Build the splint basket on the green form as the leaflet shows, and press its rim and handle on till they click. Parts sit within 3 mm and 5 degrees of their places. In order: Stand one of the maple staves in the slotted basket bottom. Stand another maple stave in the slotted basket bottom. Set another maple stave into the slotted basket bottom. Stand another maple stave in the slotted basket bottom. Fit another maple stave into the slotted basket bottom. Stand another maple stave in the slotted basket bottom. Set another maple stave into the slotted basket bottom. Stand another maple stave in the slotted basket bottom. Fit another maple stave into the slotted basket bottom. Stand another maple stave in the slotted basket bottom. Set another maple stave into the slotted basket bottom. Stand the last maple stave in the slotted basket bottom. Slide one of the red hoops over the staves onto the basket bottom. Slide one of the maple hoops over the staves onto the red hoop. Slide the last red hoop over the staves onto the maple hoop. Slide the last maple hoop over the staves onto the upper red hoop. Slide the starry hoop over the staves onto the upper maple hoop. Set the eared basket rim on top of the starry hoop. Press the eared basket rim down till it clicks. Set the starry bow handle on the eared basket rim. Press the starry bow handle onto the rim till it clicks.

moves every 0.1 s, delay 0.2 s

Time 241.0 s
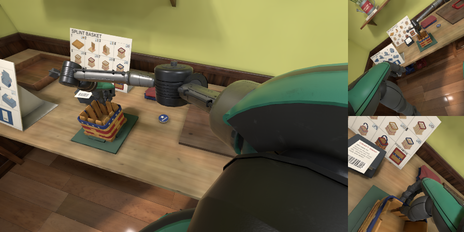C547 R422612374500600497530503595005t515536625i524556625m507556625r490543556l478542551e497553328 L355520212500600499491499400096t515512623i521394624m504394625r487393622l472396602e398524147 E456545

Rm500503500r500499505l500499503
Rl501499505
R500498500t500498500i500502500m500502500r500499507
R500492498t500497500i500503500m500503500r500499505
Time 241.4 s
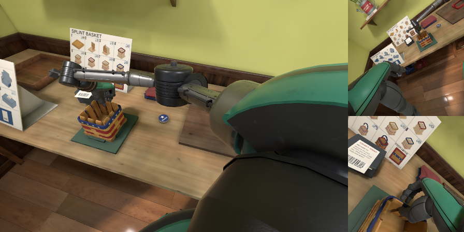C547 R422612374500600497530503595014t515533625i524561626m507561625r490541559l478540554e497553328 L355520212500600499491499400096t515512623i521394624m504394625r487393622l472396602e398524147 E456545

R499483497r500499503l500500502
R501469497500499500500r500500502
R507460499500497500500t500498500i500502500m500502500l500500502e513482513
R525469502500492500500t500497500m500502500e536488521
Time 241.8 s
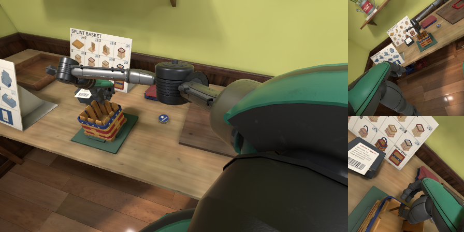C547 R422607373500600497529503596019t515530625i524564626m507564625r490540565l479540558e498552329 L355520212500600499491499400096t515512623i521394624m504394625r487393622l472396602e398524147 E456545

R544487504500487500500e558498525
R555501505500483500500t500499500l500499501
R557507504500482500500
R556508503499482500500
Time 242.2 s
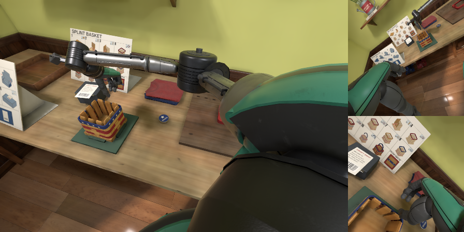C547 R434597374500600498516502599023t515527625i524566626m507566625r490540566l478540559e512548337 L355520212500600499491499400096t515512623i521394624m504394625r487393622l472396602e398524147 E456545

R555508503499482500500
R555507504500482500500
R556508504500482500500
R556508504500483500500
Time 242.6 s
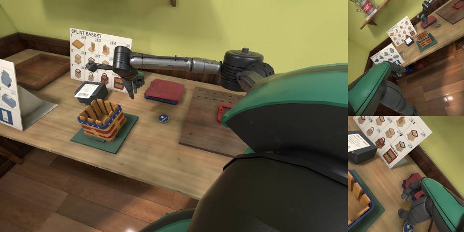C547 R457600376500600498490502599023t515527625i524566626m507566625r490540566l478539560e542548340 L355520212500600499491499400096t515512623i521394624m504394625r487393622l472396602e398524147 E456545

R556508504499483500500
R556507504499482500500
R556507504500482500500
R555507504500483500500
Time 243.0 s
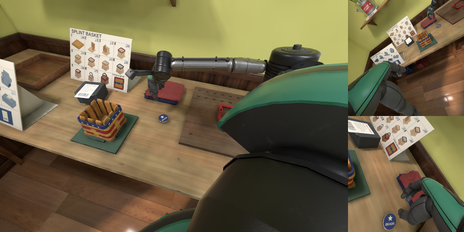C547 R480603377500600498465502594023t515527625i524566626m507566625r490540566l478539560e568542333 L355520212500600499491499400096t515512623i521394624m504394625r487393622l472396602e398524147 E456545

R555508504500483500500
R555508504500482500500
R555508504500482500500e523482473
R554507504500483500500e519486475
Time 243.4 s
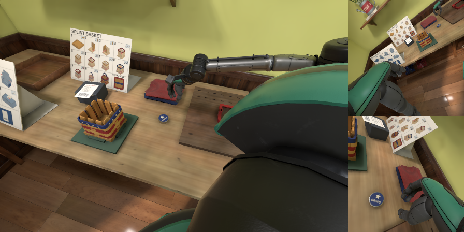C547 R504607379501600499442501582023t515527625i524566626m507566625r490540566l478539560e586532321 L355520212500600499491499400096t515512623i521394624m504394625r487393622l472396602e398524147 E456545

R553507504500483500500e514490480
R553506504500483500500e512494482
R553507504500483500500
R553508504500482501500
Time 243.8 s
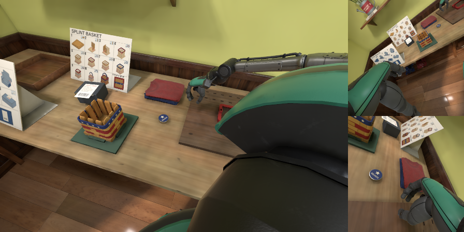C547 R526610381501600500424501565023t515527625i524566626m507566625r490540566l478539560e595525310 L355520212500600499491499400096t515512623i521394624m504394625r487393622l472396602e398524147 E456545

R553507504500482501500
R551509503500482501500
R548512502500483500500
R535516502500488500500
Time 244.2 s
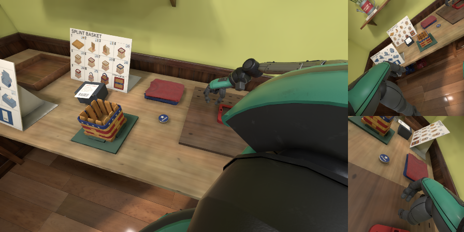C547 R549613383500600500411500545023t515527625i524566626m507566625r490540566l478539560e599528304 L355520212500600499491499400096t515512623i521394624m504394625r487393622l472396602e398524147 E456545

R520520501500493499500
R508515501500497499500
hold
hold
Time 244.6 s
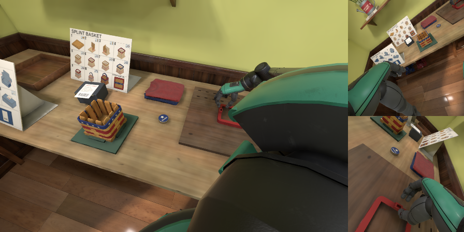C547 R561620383500600500405500531023t515527625i524566626m507566625r490540566l478539560e598532306 L355520212500600499491499400096t515512623i521394624m504394625r487393622l472396602e397524147 E456545

hold
R499509500500499500500
R497518501500498500500
R497522501
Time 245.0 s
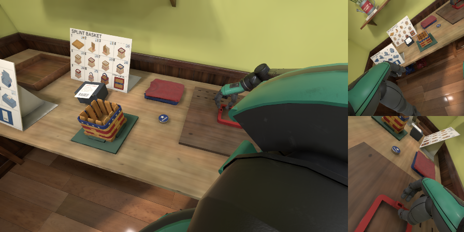C547 R562621384500600500405500530023t515527625i524566626m507566625r490540566l478539560e597532307 L355520212500600499491499400096t515512623i521394624m504394625r487393622l472396602e398524147 E456545

R499520501
R500512500
R500504500
hold
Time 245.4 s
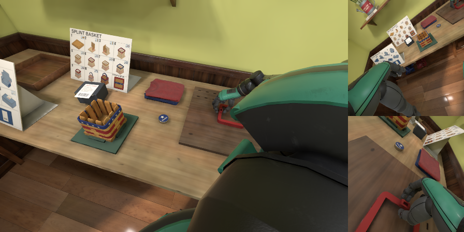C547 R561629384500600500404500529023t515527625i524566626m507566625r490540566l478539560e595534311 L355520212500600499491499400096t515512623i521394624m504394625r487393622l472396602e398524147 E456545

Rt500504500i500497500m500497500
Rt500506500i500494500m500495500
Rt500506500m500495500
Rt500505500i499494500m500495500
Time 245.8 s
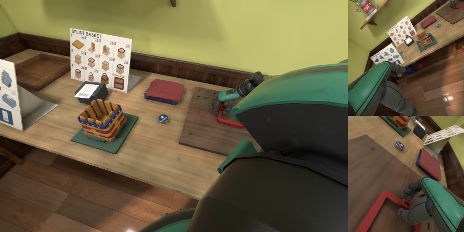C547 R561630384500600500404500529020t515529625i524564626m507564625r490540566l478539560e594535312 L355520212500600499491499400096t515512623i521394624m504394625r487393622l472396602e398524147 E456545

Rt500501500i499499500m500495500
Rt500504499i499497499m499499499
Rt501510497i499496498m499498498r500500498l501501498
Rt501516495i499493498m499495497r500500497
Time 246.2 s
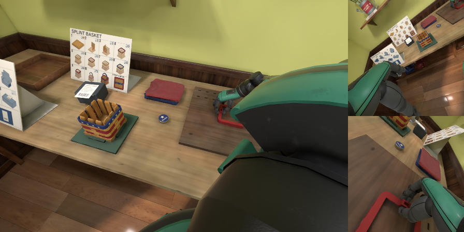C547 R561630384500600500404500529013t515532625i524560626m507560626r490540566l478539560e594535312 L355520212500600499491499400096t515512623i521394624m504394625r487393622l472396602e398524147 E456545

Rt501516495i499493498l501501497
Ri499492497m500493497r500500497
Rr500500497l500500498
Rr500500497l500500498
Rm500494498r500500497l500500498
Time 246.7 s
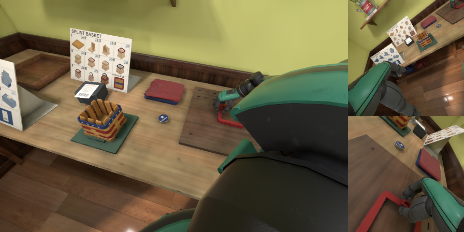C547 R561630384500600500404500529011t515534624i524560626m506560625r490540563l479540557e594535312 L355520212500600499491499400096t515512623i521394624m504394625r487393622l472396602e398524147 E456545

R500498500
R500490500i499493498r500501497l500501498
R499480500
R496466499
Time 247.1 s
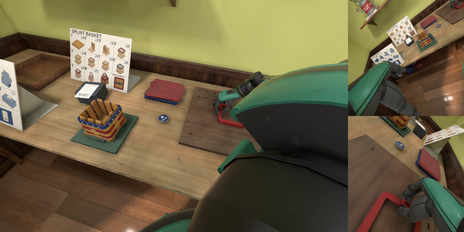C547 R561630384500600500404500529011t515534625i524559625m507560625r490540560l479540554e594535312 L355520212500600499491499400096t515512623i521394624m504394625r487393622l472396602e398524147 E456545

R491458498r499501498l500501498
R475462496
R459474494
R449484493
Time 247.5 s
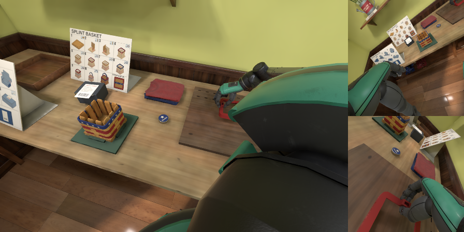C547 R559617384500600501404500529011t515534625i524559625m507560625r490542557l478541552e598531306 L355520212500600499491499400096t515512623i521394624m504394625r487393622l472396602e398524147 E456545

R446489492
R445491492
R445491492
R446492492
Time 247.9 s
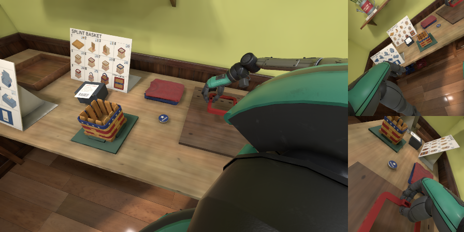C547 R540609381500600500404500529011t515534625i524559625m507560625r490542556l478542551e597529307 L355520212500600499491499400096t515512623i521394624m504394625r487393622l472396602e398524147 E456545

R446491492500499500500
R445491492
R445491493
R446492492
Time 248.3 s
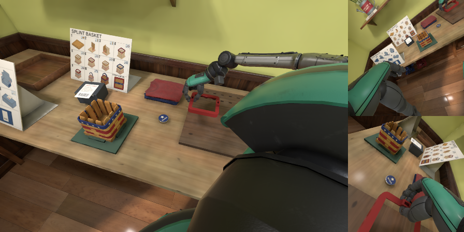C547 R517605377500600500404500528011t515534625i524559625m507560625r490542556l478542551e593530313 L355520212500600499491499400096t515512623i521394624m504394625r487393622l472396602e398524147 E456545

R446491492
R446491492
R445491492
R446491492
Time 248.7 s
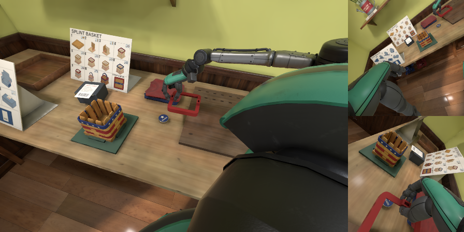C547 R494602374501600500404501528011t515534625i524559625m507560625r490542556l478542551e585533322 L355520212500600499491499400096t515512623i521394624m504394625r487393622l472396602e398524147 E456545

R446491492t503515495m499493497r500501500e465506522
R446491492e461505521
R445490493e459505519
R446493492
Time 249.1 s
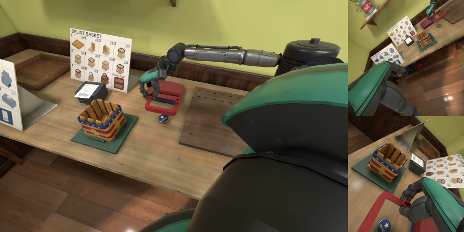C547 R471599370501600499404501528011t515534625i524559625m507560625r490542556l478542551e571538332 L355520212500600499491499400096t515512623i521394624m504394625r487393622l472396602e398524147 E456545

R446493492
R445494492
R446497492
R446499492
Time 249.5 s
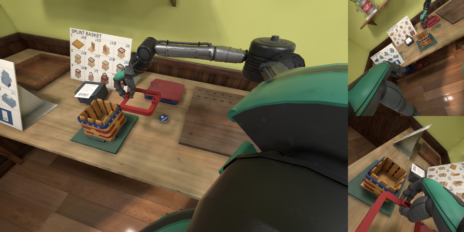C547 R449595367501600499404501528011t515534624i524560626m506560625r490543556l478542551e553540339 L355520212500600499491499400096t515512623i521394624m504394625r487393622l472396602e398524147 E456545

R446500492e448501501
R446501492e447500497
R449502492e450501493
R461504494
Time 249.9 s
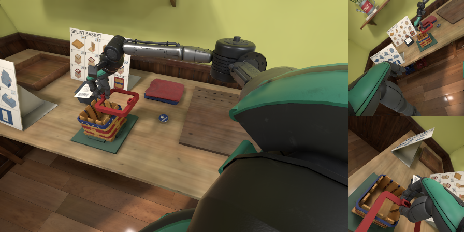C547 R426594364501600499404501528011t515534624i524560626m506560625r490543556l478542551e532542341 L355520212500600499491499400096t515512623i521394624m504394625r487393622l472396602e398524147 E456545

R475507497
R489506499
hold
hold
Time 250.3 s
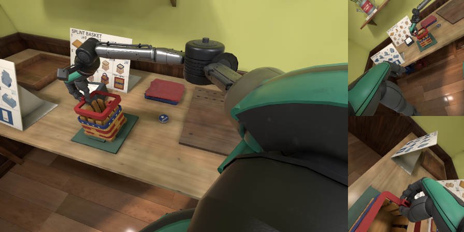C547 R409596361501600499404501528011t516534624i524560626m506560625r490543556l478542551e515543338 L355520212500600499491499400096t515512623i521394624m504394625r487393622l472396602e398524147 E456545

Rt501515495
hold
hold
R500501500
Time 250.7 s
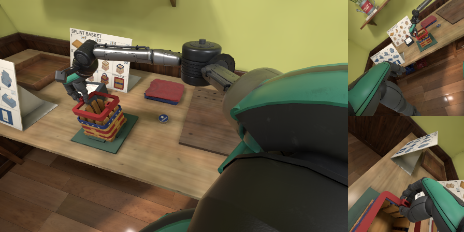C547 R408597361500600500404501528011t515534624i524560626m506560625r490543556l478542551e514543338 L355520212500600499491499400096t515512623i521394624m504394625r487393622l472396602e398524147 E456545

R499503500
R499505500
R499505501
R500505501
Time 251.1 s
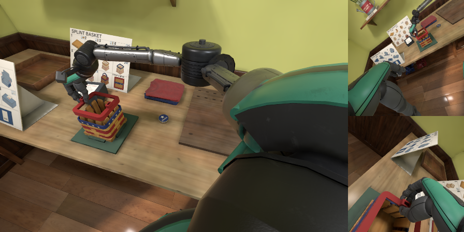C547 R408598361500600500404500528011t515534624i524560626m506560625r490543556l478542551e514544338 L355520212500600499491499400096t515512623i521394624m504394625r487393622l472396602e398524147 E456545

R500505500
R500506500
R500506500
R500505500
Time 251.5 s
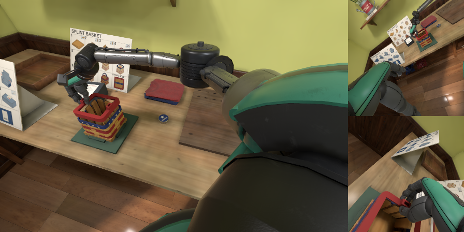C547 R407600361500600500404500528011t515534624i524560626m506560625r490543556l478542551e513545338 L355520212500600499491499400096t515512623i521394624m504394625r487393622l472396602e398524147 E456545

R500505500
R500506500
R500506500
R500505500
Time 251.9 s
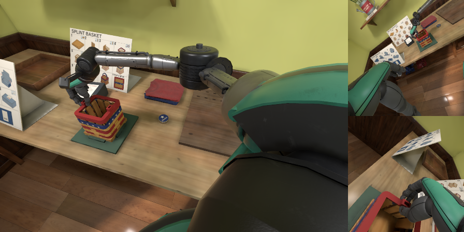C547 R407603361500600500404500528011t515534624i524560626m506560625r490543556l478542551e513546337 L355520212500600499491499400096t515512623i521394624m504394625r487393622l472396602e398524147 E456545

hold
R501501499
hold
hold
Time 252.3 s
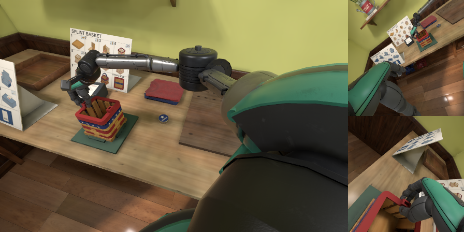C547 R407605362500600500404500528011t515534624i524560626m506560625r490543556l478542551e512547337 L355520212500600499491499400096t515512623i521394624m504394625r487393622l472396602e398524147 E456545

Rt500512496i499494498m500495498
R500501500t500504499i499498499m500498499
Rt500499500i500501500m500501500
Rt500499500i500501500m500501500
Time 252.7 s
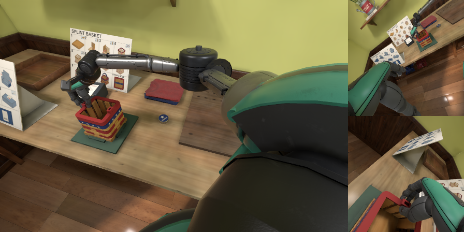C547 R407605361500600500404500528011t515534624i524560626m506560625r490543556l478542551e513547337 L355520212500600499491499400096t515512623i521394624m504394625r487393622l472396602e398524147 E456545

Rt500499500i500502500m500502500
Rt500498500i500502500m500502500
Rt500495500i500505500m500505500r500500501l500500501
Rm500504500r500499502l501498503
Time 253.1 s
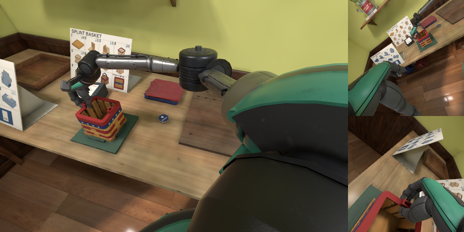C547 R407605361500600500404501528015t515532625i524562626m506562625r490543556l478542551e513547337 L355520212500600499491499400096t515512623i521394624m504394625r487393622l472396602e398524147 E456545

Rr500498506l500499503
Rr500499504l501498505
R500499500t500499500i500501500m500501500l500499503
R500494500t500493500i500506500m500507500r500500502l500500503
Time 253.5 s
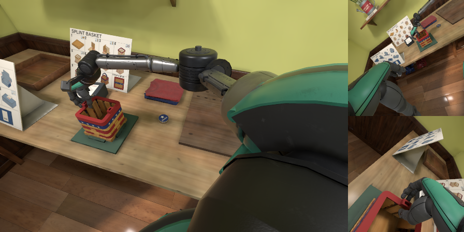C547 R407605361500600500404501528024t515527625i524566626m506566625r490541559l478540554e512547337 L355520212500600499491499400096t515512623i521394624m504394625r487393622l472396602e398524147 E456545

R501488500t500488500i500512500m500512500l500500502
R502485500t500484500i500516500m500516500r500500502
R504486499500500501500t500483500i500517500m500517500r500500502l501500501
R507489498t500482500i500517500m500517500r500500502l501500501
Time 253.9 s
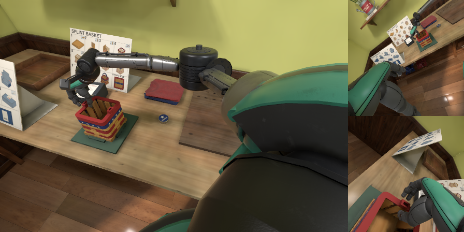C547 R407603361500600500404500528037t515521625i524573626m506573625r490541563l478540558e513546337 L355520212500600499491499400096t515512623i521394624m504394625r487393622l472396602e398524147 E456545

R510492498t500482500i500517500m500517500r500500502
R512495497
R513497496501499501500m500506500r500499501
R513499496e516496504
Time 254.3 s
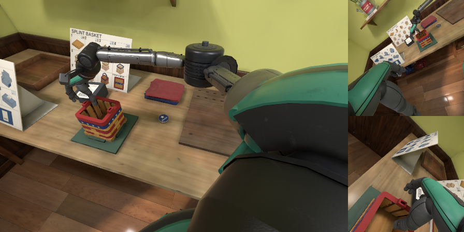C547 R410598361500600500404500528082t514499625i524596626m506595625r490541565l479539559e517544339 L355520212500600499491499400096t515512623i521394624m504394625r487393622l472396602e398524147 E456545

R513500496500500501500
R513500497
R513501497
R513500497500500501500
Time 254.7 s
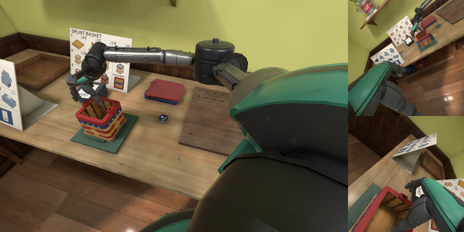C547 R415597359498600501404498527093t514493624i524601626m506601625r490540566l479539559e523543340 L355520212500600499491499400096t515512623i521394624m504394625r487393622l472396602e398524147 E456545

R512500496t501497499i500503499m500503500
R508500497t501495499i500505499m500506500
Rm500505500
hold
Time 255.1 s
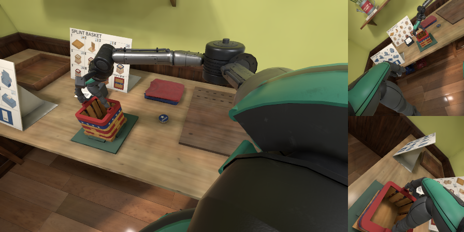C547 R420598358497600501404497528094t515492624i524602626m506602625r490540566l479539559e529543341 L355520212500600499491499400096t515512623i521394624m504394625r487393622l472396602e398524147 E456545

hold
hold
hold
hold
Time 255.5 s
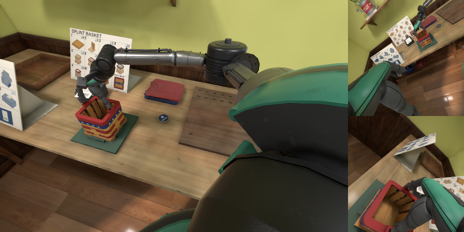C547 R421598357497600501404497528096t516488623i524604625m507606626r490540566l479539559e530543341 L355520212500600499491499400096t515512623i521394624m504394625r487393622l472396602e398524147 E456545

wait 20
R500501500
R500503500
R501506500
R501507500
R500507500
